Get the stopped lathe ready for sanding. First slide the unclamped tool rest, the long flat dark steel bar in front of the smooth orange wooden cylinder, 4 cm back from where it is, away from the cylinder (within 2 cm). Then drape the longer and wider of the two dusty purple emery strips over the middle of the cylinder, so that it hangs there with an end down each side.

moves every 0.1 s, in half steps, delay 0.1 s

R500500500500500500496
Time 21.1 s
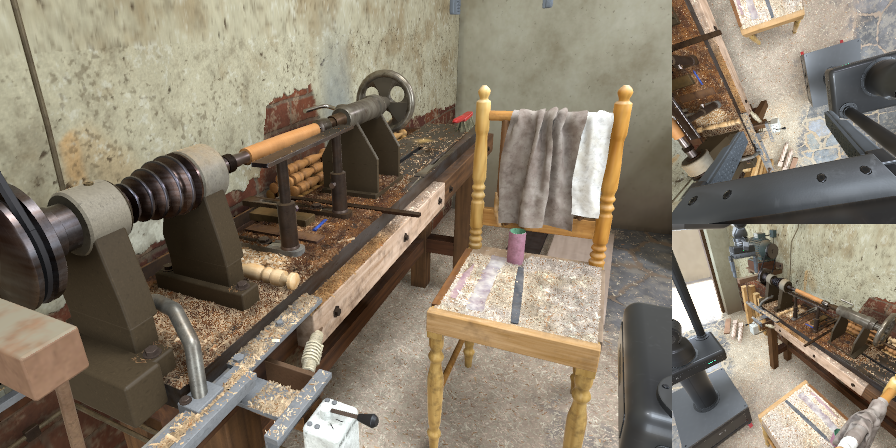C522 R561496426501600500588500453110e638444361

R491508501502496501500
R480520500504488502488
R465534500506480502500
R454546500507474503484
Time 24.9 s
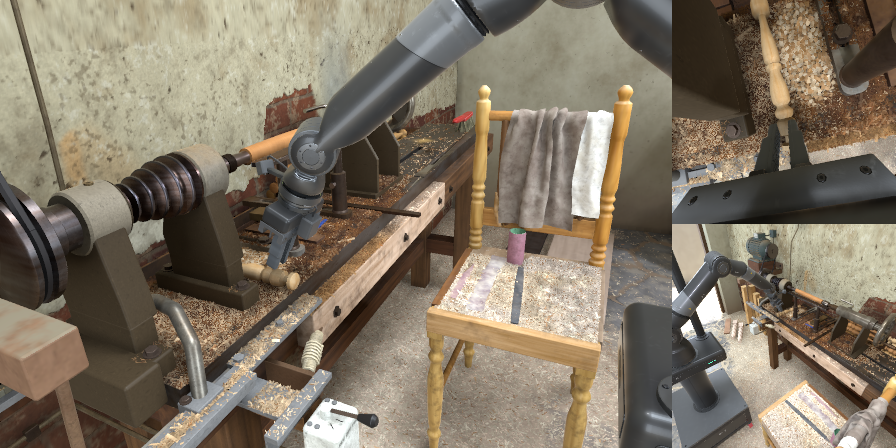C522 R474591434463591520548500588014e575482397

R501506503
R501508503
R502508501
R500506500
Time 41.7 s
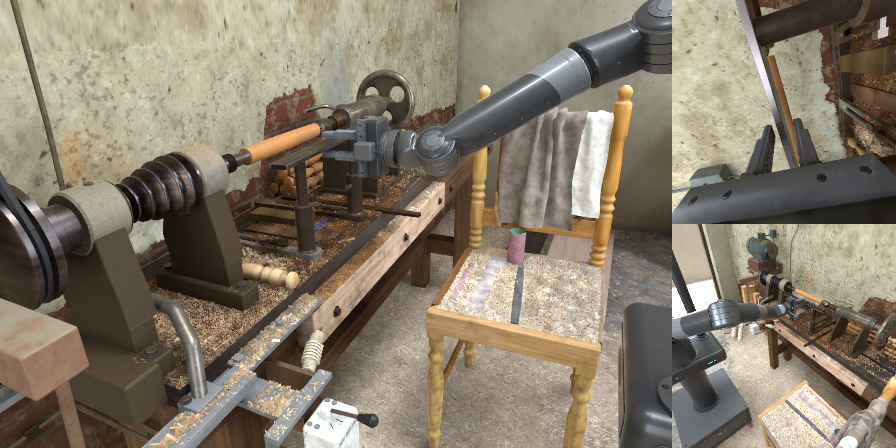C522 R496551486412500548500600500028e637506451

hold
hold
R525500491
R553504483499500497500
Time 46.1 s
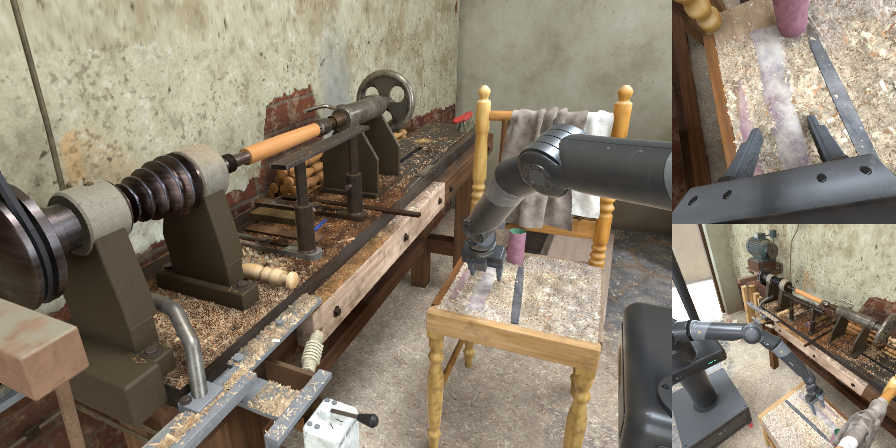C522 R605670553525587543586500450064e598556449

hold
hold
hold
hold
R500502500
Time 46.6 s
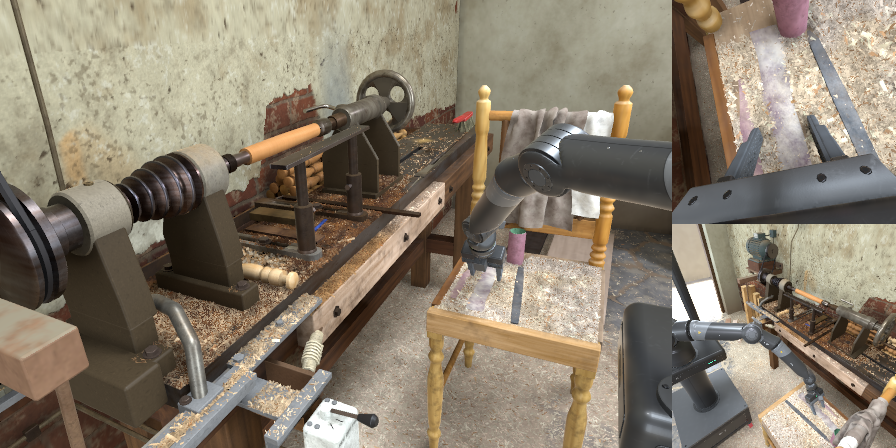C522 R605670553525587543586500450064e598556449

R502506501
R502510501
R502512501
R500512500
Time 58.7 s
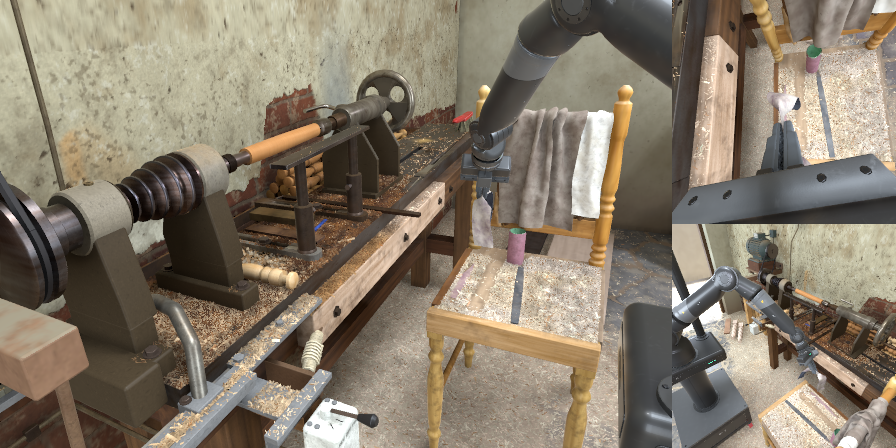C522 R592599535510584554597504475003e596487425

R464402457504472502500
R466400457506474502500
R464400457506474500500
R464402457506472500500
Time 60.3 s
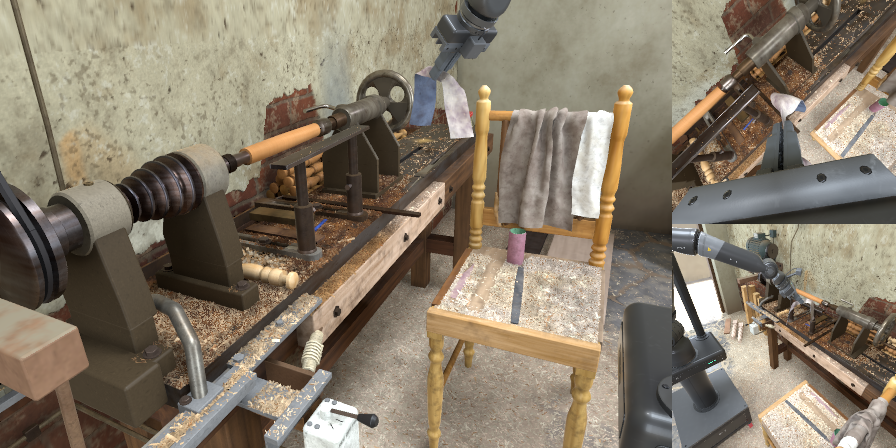C522 R552522500460573555585506553003e630450388

R396454474506474502500
R392464478506476502500
R389470481506478502500
R387482485504480502500
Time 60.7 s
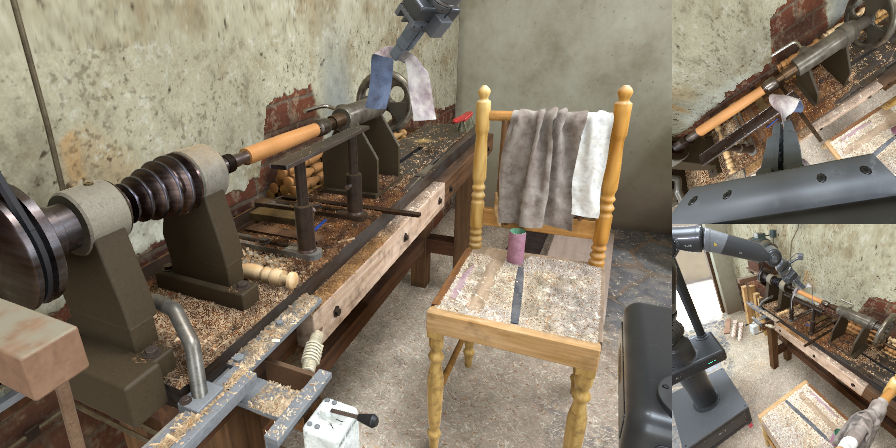C522 R531512494450571550573504568003e626452391

R386486487504480502500
R386494491504480502500
R386496493506482502500
R386498493506484502500
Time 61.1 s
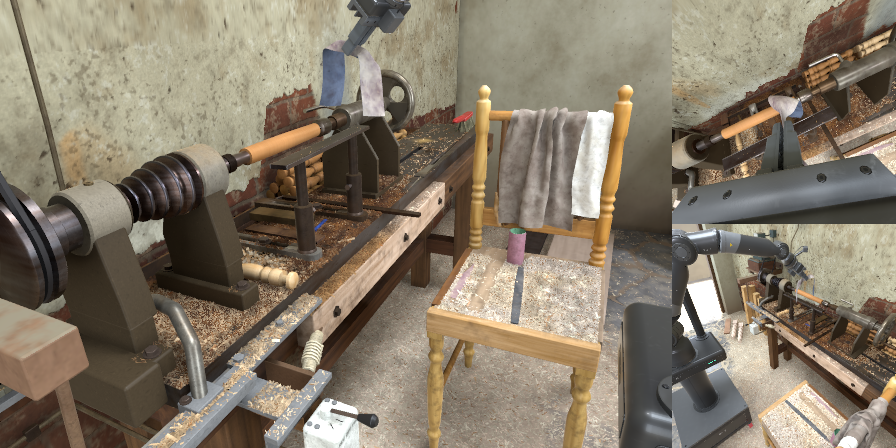C522 R507509492443569544563503578003e616458400

R388498494504484502500
R396498495504484502500
R408500496504486502500
R428498496504488502500
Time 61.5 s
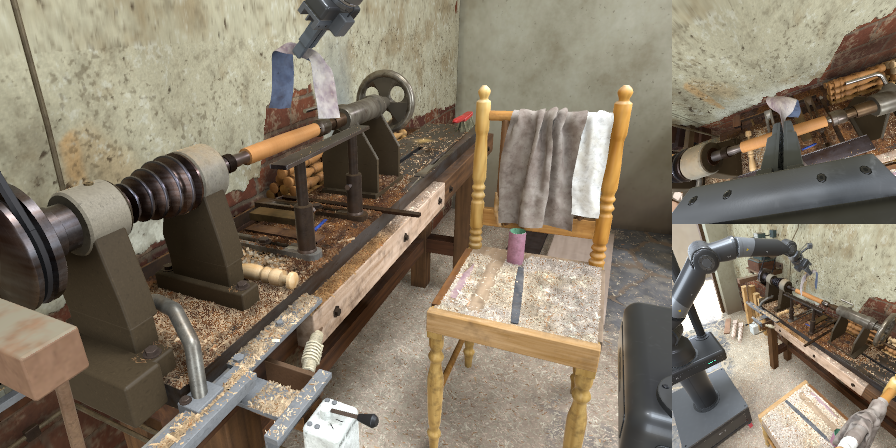C522 R484508491438568539553501585003e601469409

R448500495502492501500
R473498497501496503500
R490500498
hold
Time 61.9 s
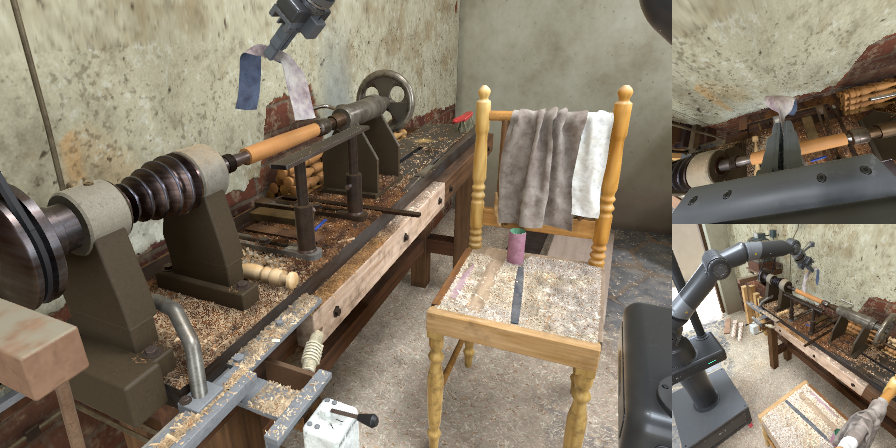C522 R472509490435567536548500588003e593477412

hold
hold
hold
hold
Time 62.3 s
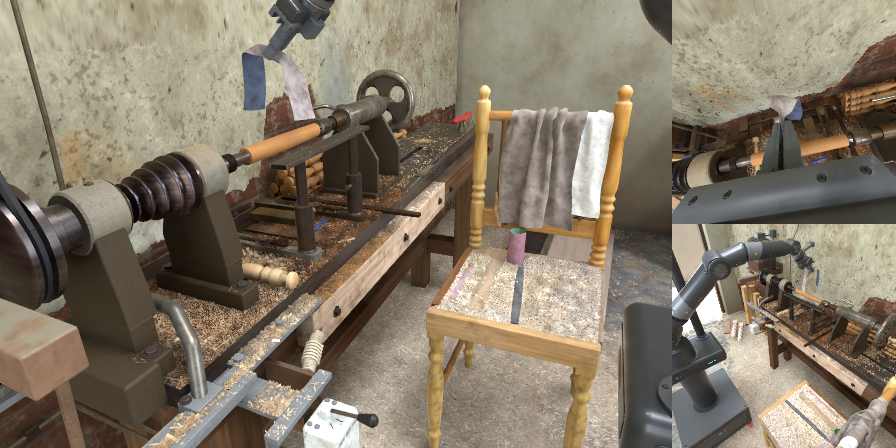C522 R472508491435567536548500588003e593477412

hold
hold
hold
hold
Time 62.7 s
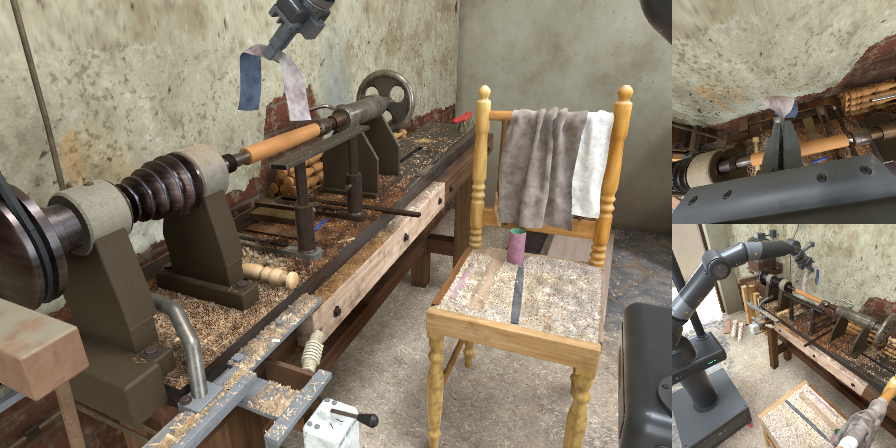C522 R472508491435567536548500588003e593477412

hold
hold
hold
hold
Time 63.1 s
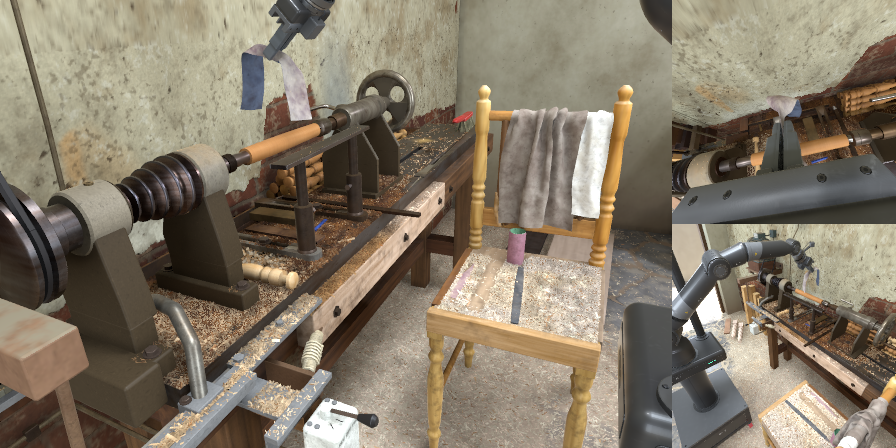C522 R472508491435567536548500588003e593477412

hold
hold
hold
hold
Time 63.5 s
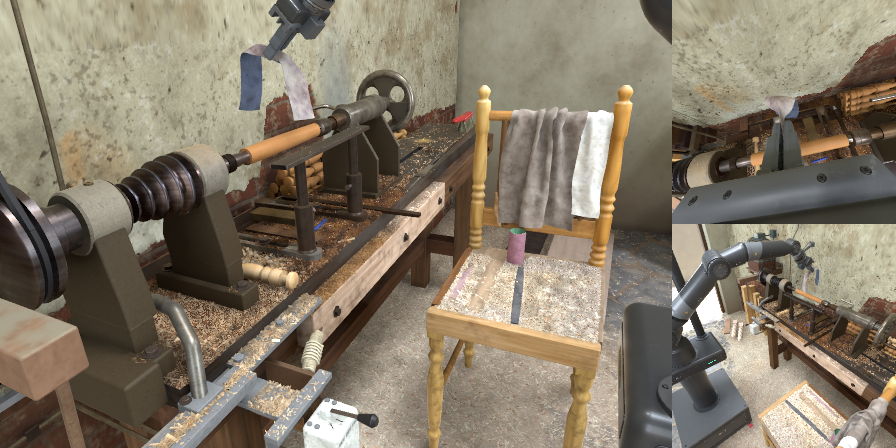C522 R472508491435567536548500588003e593477412

hold
hold
hold
hold
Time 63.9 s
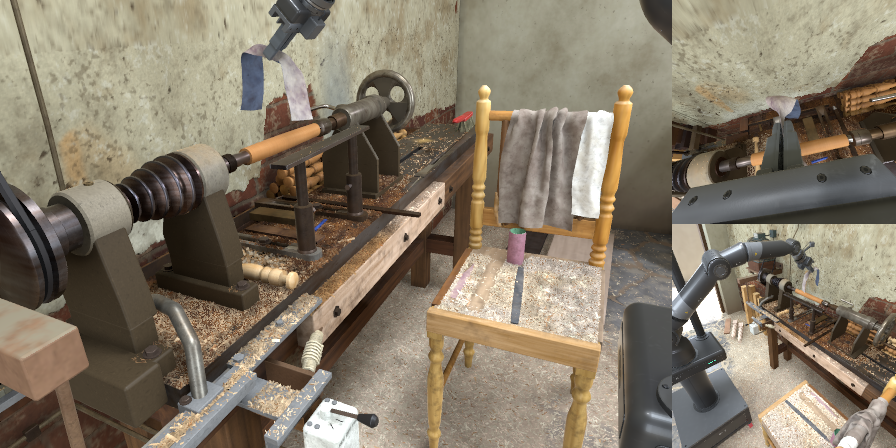C522 R472508491435567536548500588003e593477412

hold
hold
hold
hold
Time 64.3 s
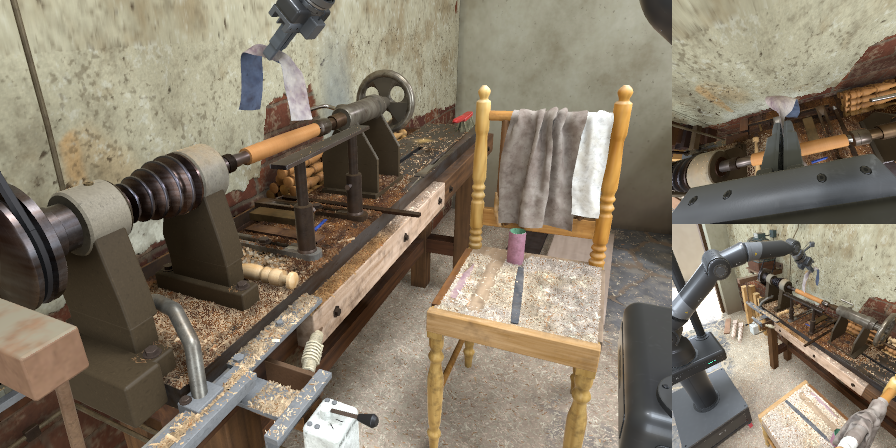C522 R472508491435567536548500588003e593477412

hold
hold
hold
hold
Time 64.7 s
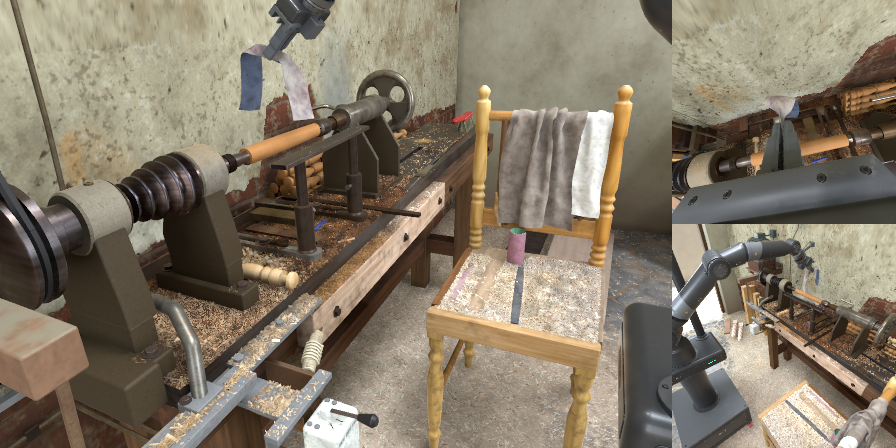C522 R472508491435567536548500588003e593477412

hold
hold
hold
hold
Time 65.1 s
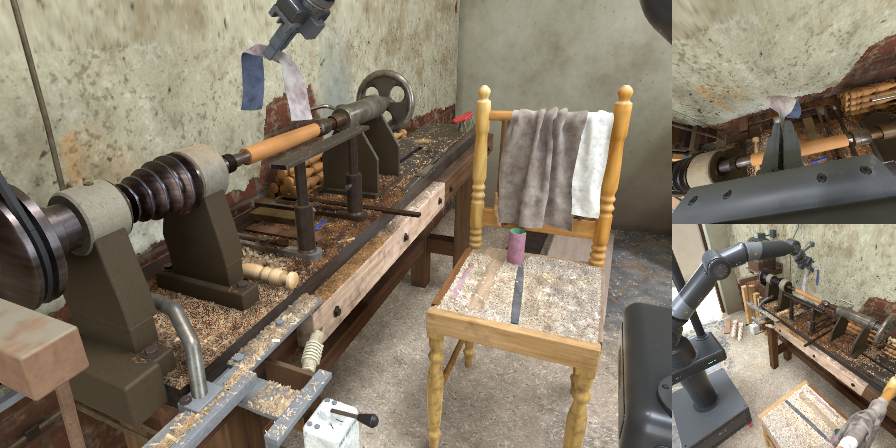C522 R472508491435567536548500588003e593477412

hold
hold
hold
hold
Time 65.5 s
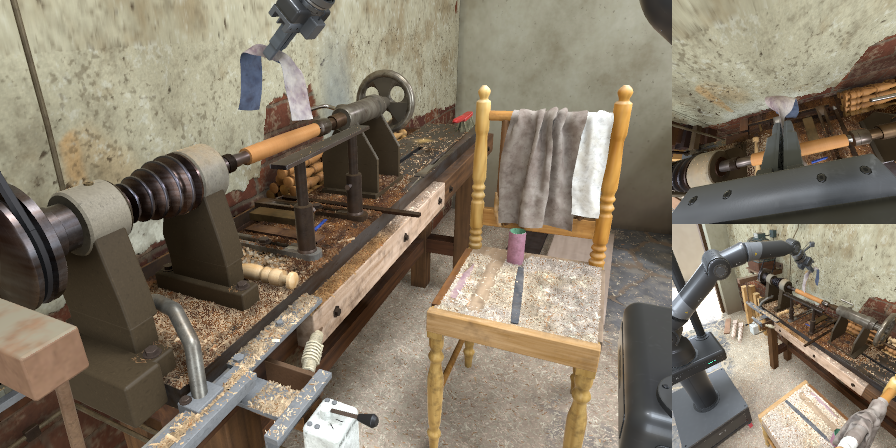C522 R472508491435567536548500588003e593477412

hold
hold
hold
hold
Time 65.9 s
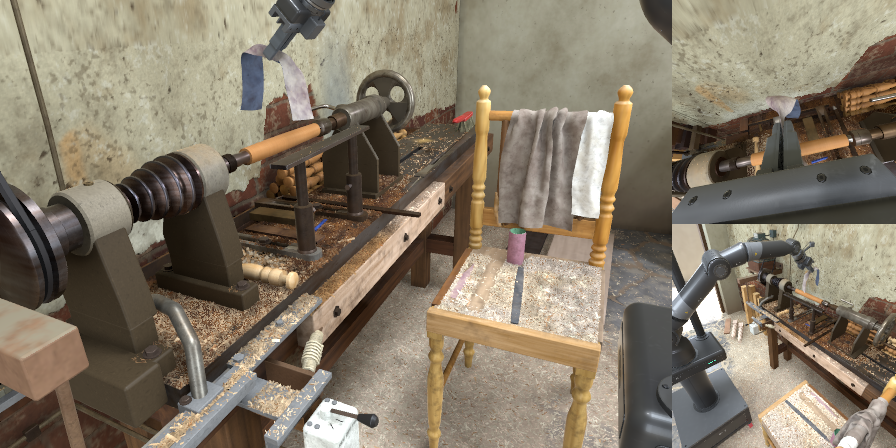C522 R472508491435567536548500588003e593477412

hold
hold
hold
hold
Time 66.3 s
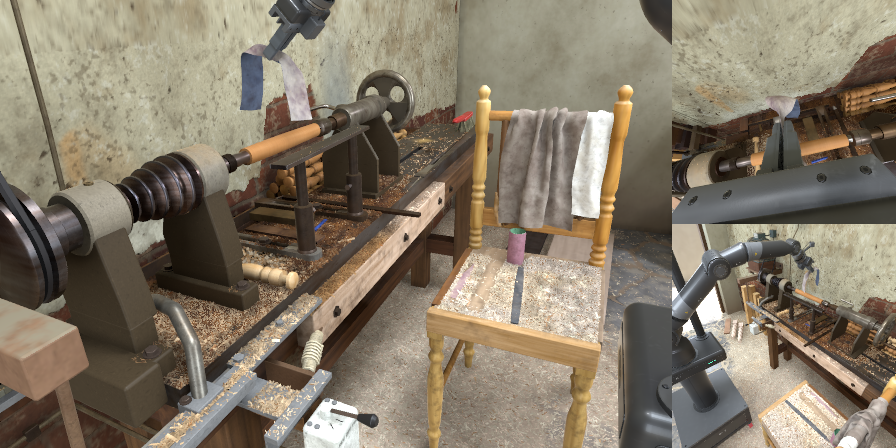C522 R472508491435567536548500588003e593477412

hold
hold
hold
hold
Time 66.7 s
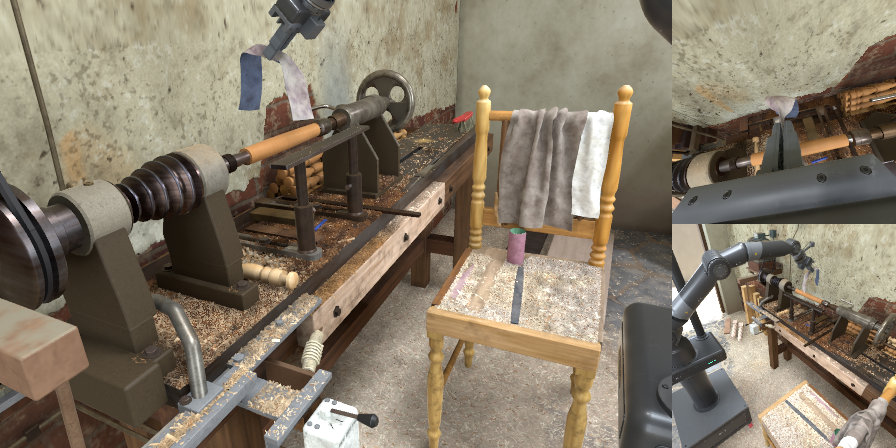C522 R472508491435567536548500588003e593477412

hold
hold
hold
hold
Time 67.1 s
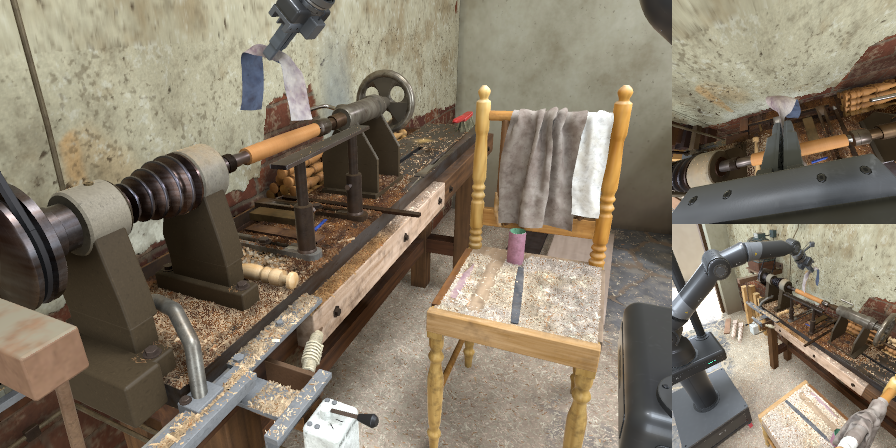C522 R472508491435567536548500588003e593477412

hold
hold
hold
hold
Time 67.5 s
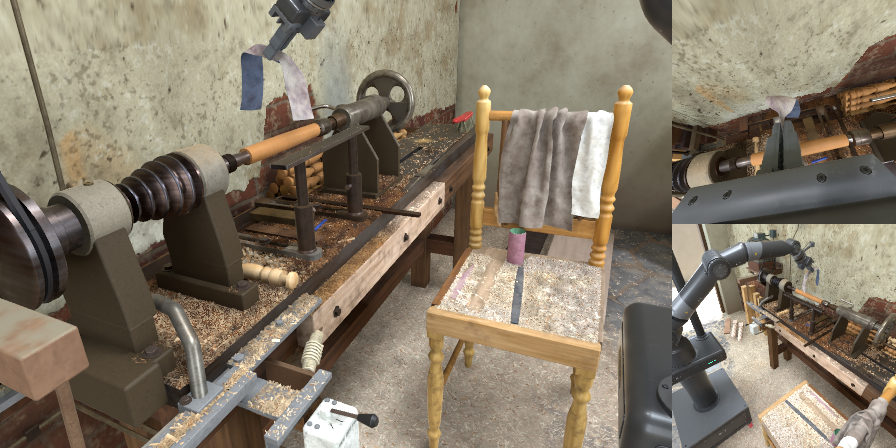C522 R472508491435567536548500588003e593477412

hold
hold
hold
hold
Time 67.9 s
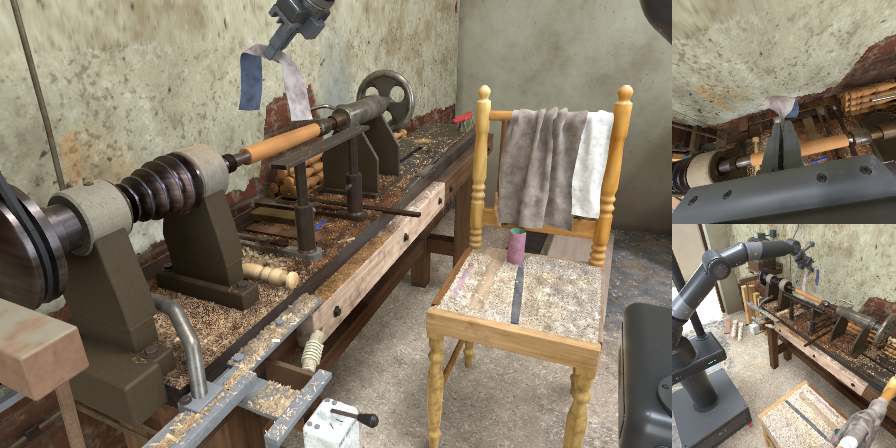C522 R472508491435567536548500588003e593477412

hold
hold
hold
hold
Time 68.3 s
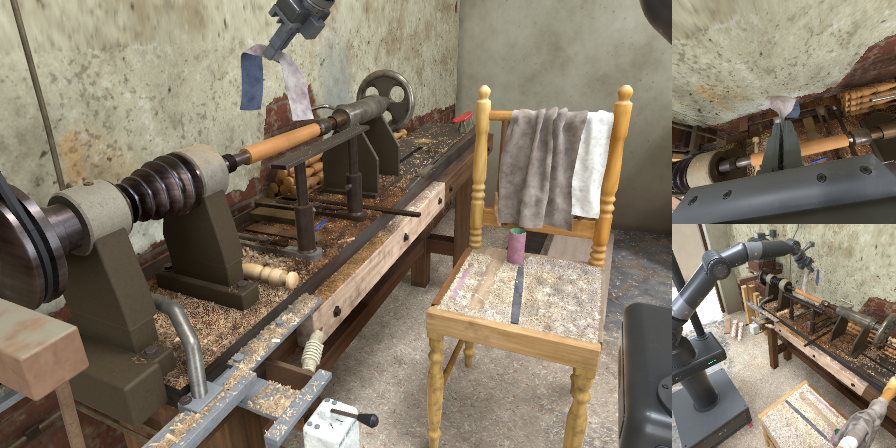C522 R472508491435567536548500588003e593477412

hold
hold
hold
hold
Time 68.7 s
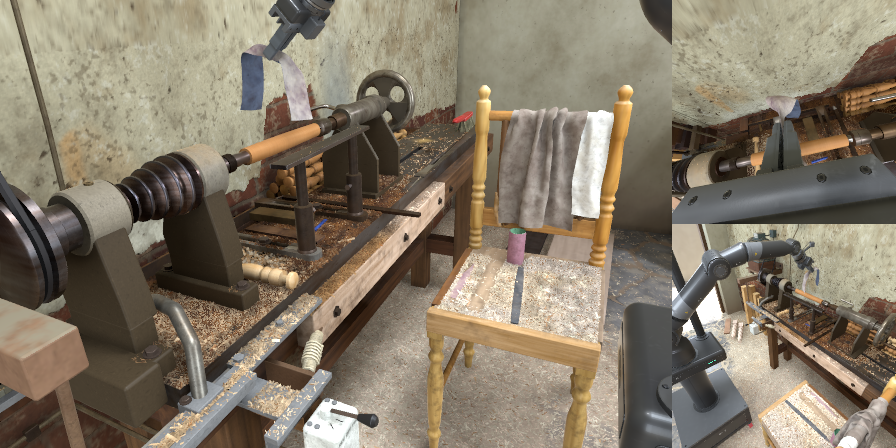C522 R472508491435567536548500588003e593477412

hold
hold
hold
R499518502
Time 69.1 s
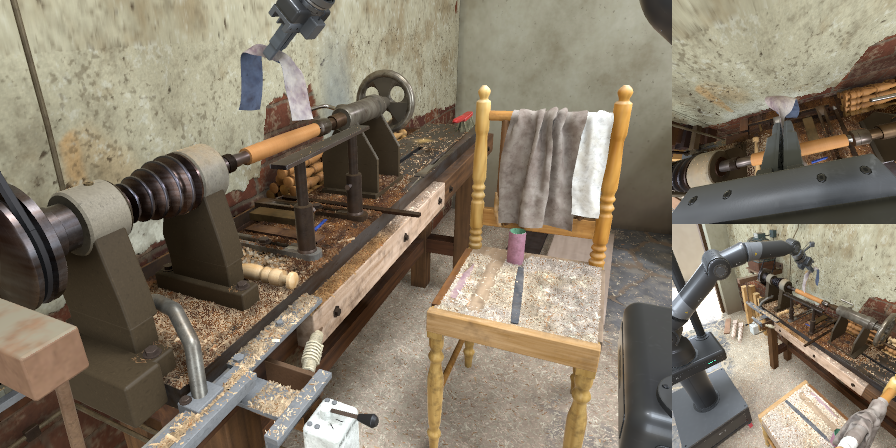C522 R472508491435567536548500588003e593477412

R499538502499500497500
R497558501
R497566501499500497500
R499572502497500497500
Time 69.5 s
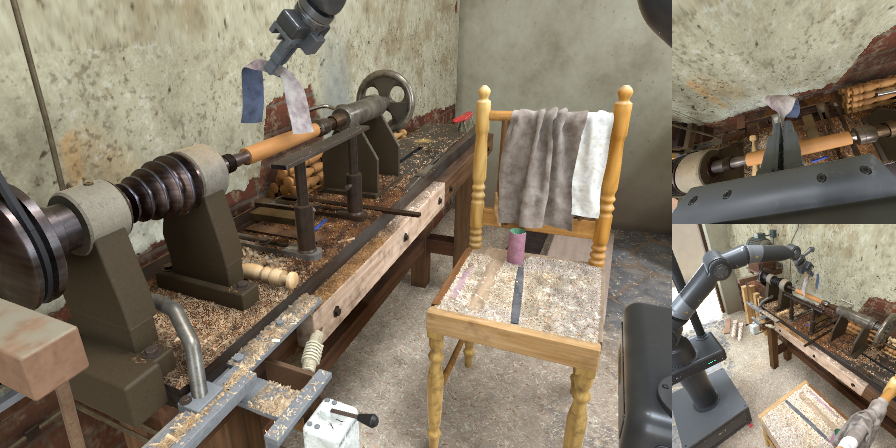C522 R472517491435568535548500588003e593478413

R503566499
R505556498499500497500
R506546496
R508540497
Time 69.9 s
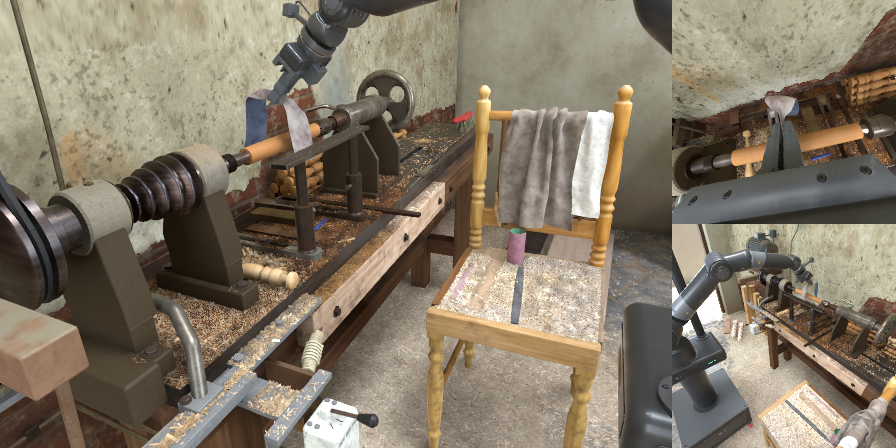C522 R472530491437569534548500588003e593479414

R510538496499500497500
R511538494
R509538493
R509530495
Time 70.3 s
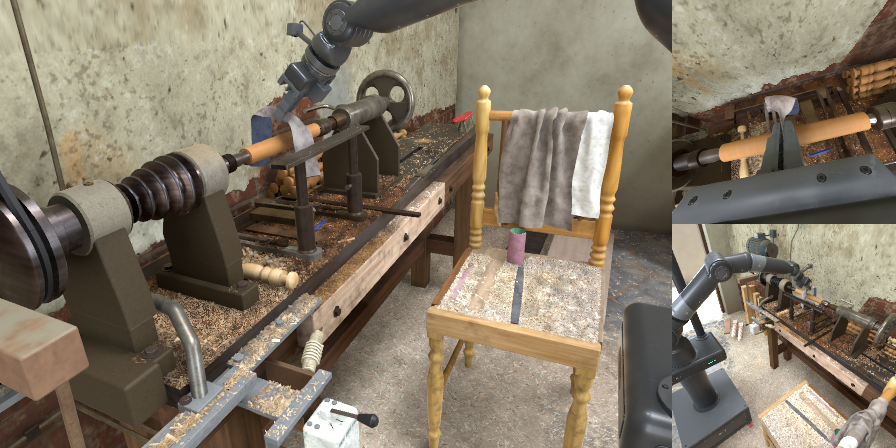C522 R474539489438570534548500588003e593479415

R508522497
hold
hold
hold
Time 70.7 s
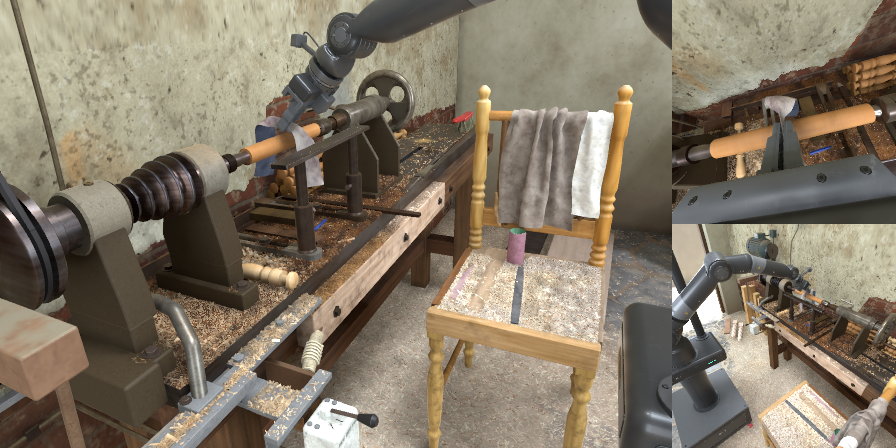C522 R476542489437570534548500588003e594479415

R500500500
hold
hold
hold
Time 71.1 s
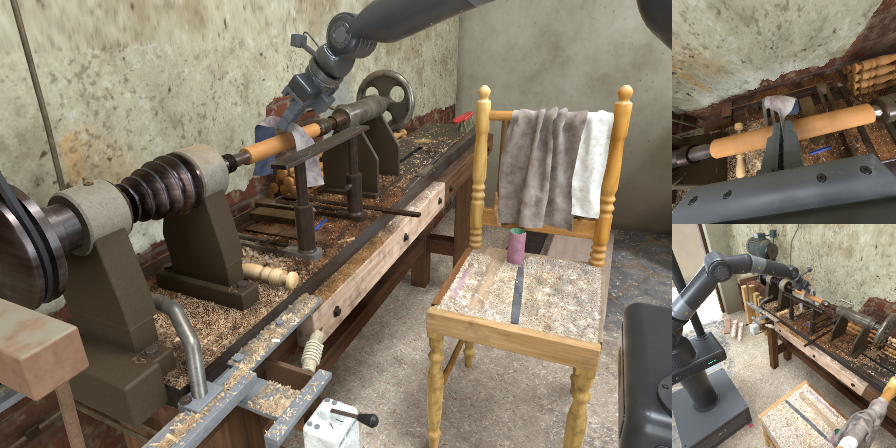C522 R476543489438570534548500588003e594479415

hold
hold
hold
R500500500500500500540
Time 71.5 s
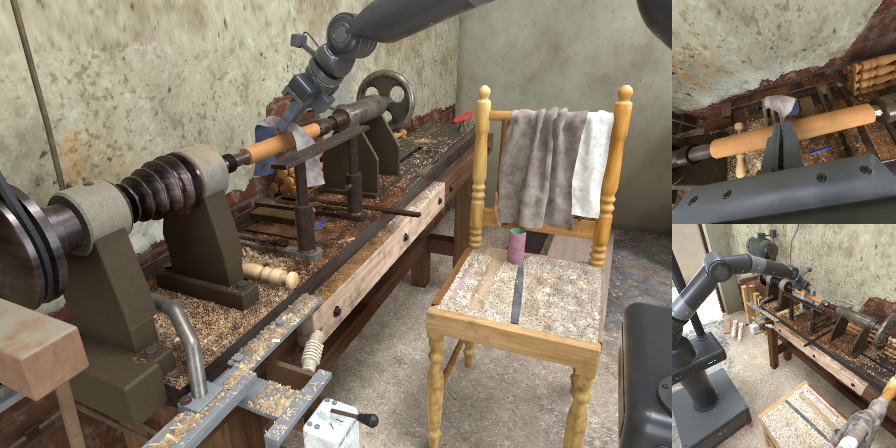C522 R476543489438570534548500588003e594479415

R500500500500500500540
R500498500500500500540
R500498500500500500540
R500498500500500500540
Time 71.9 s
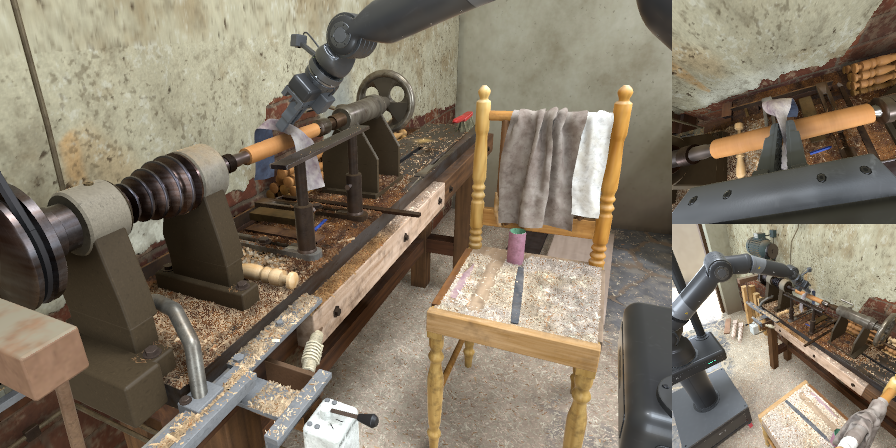C522 R475542489438570534548500588013e594479415

R500500500500500500538
hold
hold
hold
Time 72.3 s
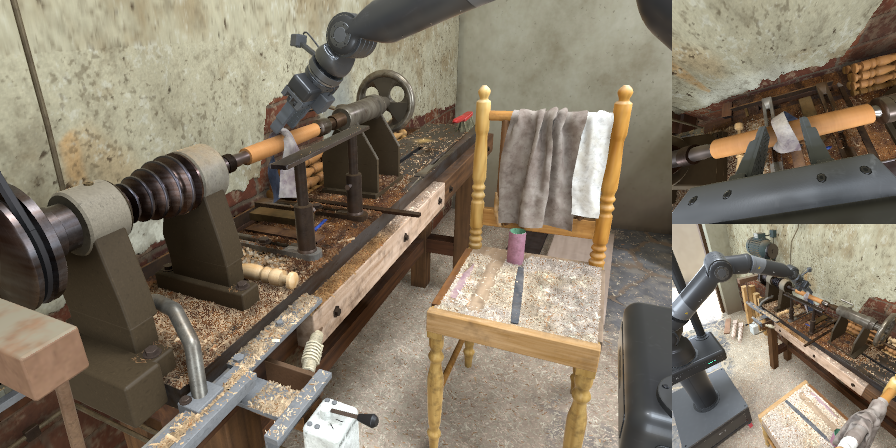C522 R475542489438570534548500588049e594479415

hold
R506492496
R512478492
R523458488
